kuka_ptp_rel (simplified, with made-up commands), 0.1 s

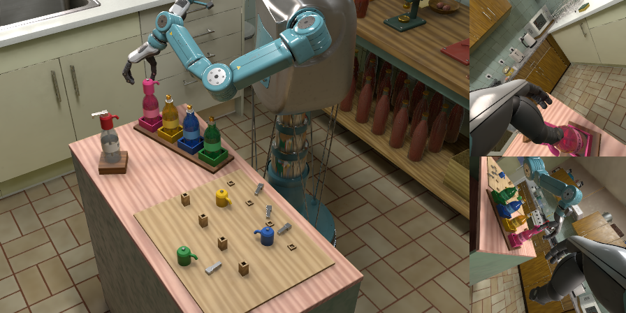R joints 3 87 -12 133 76 -21 -19, 414 -249 1094, 47 13 -87, 44 82 36, 67, tips 15 6 125, 21 88 126, 4 88 125. L joints 68 6 -62 88 26 -96 63, 540 -6 1067, 0 0 -100, -100 -2 0, 52, tips 15 -13 124, 24 -80 125, 7 -81 125. Torso joints 396. Base. Camera 602 1689 2098, -17 -75 -63, -98 22 0

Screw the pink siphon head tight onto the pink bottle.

R: PTP_REL {A1 3.68, A2 -4.63, A3 -2.33, A4 -1.64, A5 3.64, A6 -3.61, A7 -8.38}
R: GRIP(67.0)
L: PTP_REL {A1 -0.10, A2 0.05, A3 -0.04, A4 -0.02, A5 -0.04, A6 0.12, A7 0.01}
L: GRIP(52.7)
SET_torso({t1 0.8})
